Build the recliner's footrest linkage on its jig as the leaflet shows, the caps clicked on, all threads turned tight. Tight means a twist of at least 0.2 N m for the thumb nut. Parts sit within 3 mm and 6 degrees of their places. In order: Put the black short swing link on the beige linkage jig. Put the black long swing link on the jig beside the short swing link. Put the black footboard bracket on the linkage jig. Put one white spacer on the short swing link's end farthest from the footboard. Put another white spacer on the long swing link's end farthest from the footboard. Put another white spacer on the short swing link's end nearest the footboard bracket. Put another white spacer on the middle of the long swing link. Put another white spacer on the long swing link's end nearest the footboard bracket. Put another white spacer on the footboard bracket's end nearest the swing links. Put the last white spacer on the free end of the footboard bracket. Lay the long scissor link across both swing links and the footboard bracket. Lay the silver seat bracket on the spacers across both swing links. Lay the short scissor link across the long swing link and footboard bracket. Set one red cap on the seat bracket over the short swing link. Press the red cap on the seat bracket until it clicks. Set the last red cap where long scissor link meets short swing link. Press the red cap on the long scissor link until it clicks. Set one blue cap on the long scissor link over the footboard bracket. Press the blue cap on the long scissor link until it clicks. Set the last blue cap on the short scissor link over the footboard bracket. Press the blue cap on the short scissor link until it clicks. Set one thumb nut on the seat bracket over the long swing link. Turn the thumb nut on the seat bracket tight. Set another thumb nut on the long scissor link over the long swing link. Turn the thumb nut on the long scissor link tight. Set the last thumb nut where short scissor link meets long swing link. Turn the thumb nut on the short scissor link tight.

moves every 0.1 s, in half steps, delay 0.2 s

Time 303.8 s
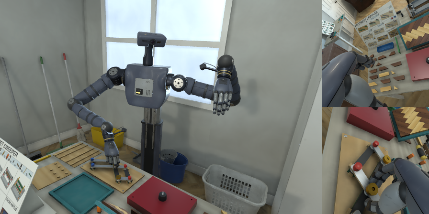C518 R441668488500600500547499412029t515522624i524567626m506566625r490540566l479539559e362600550 L564562451500600500527500596096t515512623i521394624m504394625r487393622l472396602e609567520

Rt500504500
Rt500504500
Rt500504500
Rt500504500
